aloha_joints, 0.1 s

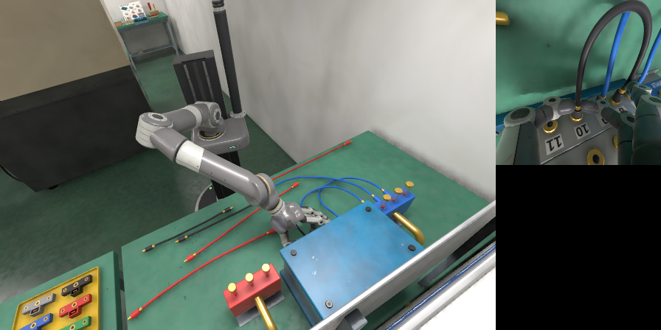R joints 30 63 68 99 -72 35 -55, 689 297 49, 30 52 -80, -32 85 42, 6, tips 0 -17 158, 30 95 176, 0 13 160, -30 95 176. Torso joints 682. Base. Camera 1047 119 811, -72 3 -70, 16 98 -12
[0.519, 1.099, 1.194, 1.730, -1.263, 0.604, -0.965, 0.04, 0.000, -0.017, 0.158, 0.030, 0.095, 0.176, 0.000, 0.013, 0.160, -0.030, 0.095, 0.176, 0.682, 0.000, 0.000, 0.000]

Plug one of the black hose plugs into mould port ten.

[0.519, 1.102, 1.197, 1.727, -1.261, 0.607, -0.976, 0.00, 0.000, -0.018, 0.156, 0.030, 0.115, 0.165, 0.000, 0.013, 0.157, -0.030, 0.116, 0.164, 0.682, 0.000, 0.000, 0.000]
